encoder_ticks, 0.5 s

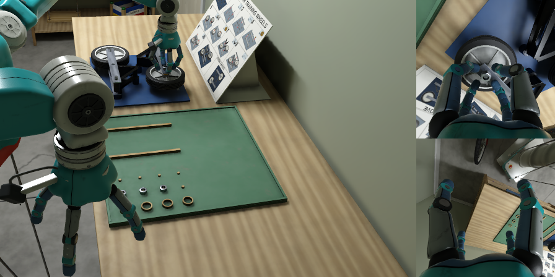R joints 134 57 -115 89 -46 83 130, 460 -210 1174, -1 0 -100, -7 100 0, 126, tips 0 -73 123, 72 0 123, 0 72 123, -72 0 123. L joints 43 105 -63 83 -71 71 -161, 341 663 940, -1 0 -100, -87 -50 1, 33, tips 0 23 123, 23 0 123, 0 -23 123, -23 0 123. Torso joints 443. Base. Camera 666 -617 1677, -10 79 -61, 98 19 9
3577,2698,735,3066,1525,2996,3525,126,0,-73,123,72,0,123,0,72,123,-72,0,123,2542,3243,1326,2995,1242,2860,215,33,0,23,123,23,0,123,0,-23,123,-23,0,123,443,0,0,2048

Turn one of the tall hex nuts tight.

3577,2698,735,3066,1525,2996,3525,126,0,-73,123,72,0,123,0,72,123,-72,0,123,2536,3246,1332,2997,1241,2857,790,33,0,23,123,23,0,123,0,-24,123,-23,0,123,443,0,0,2048
